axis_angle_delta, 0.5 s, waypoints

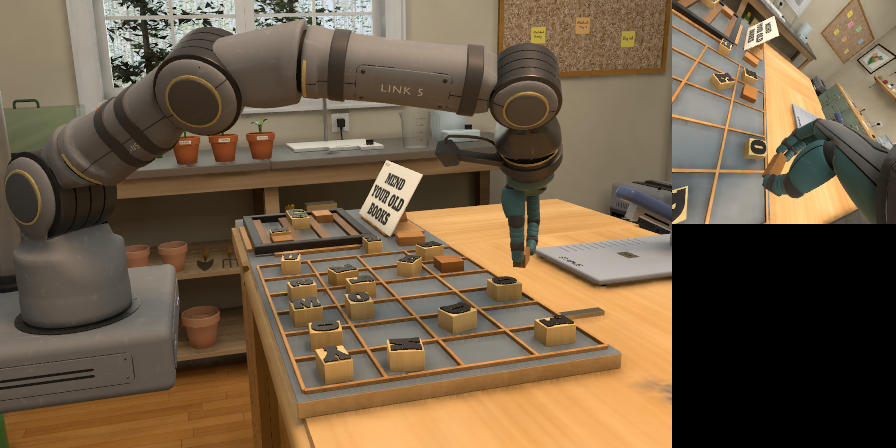R 584 -172 92, 0 -1 -100, 60 80 0, 29, tips 13 18 104, 18 60 105, 4 60 105. Base. Camera 224 -803 297, 21 95 -23, 97 -23 -4

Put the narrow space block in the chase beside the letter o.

position: -4.8 12.6 0.1; rotation: -0.08 0.09 -0.99 14.3; gripper: 1.4; thumb: 0.1 1.4 -0.3; index: 0.0 -0.9 -0.2; middle: 0.0 -0.5 -0.2
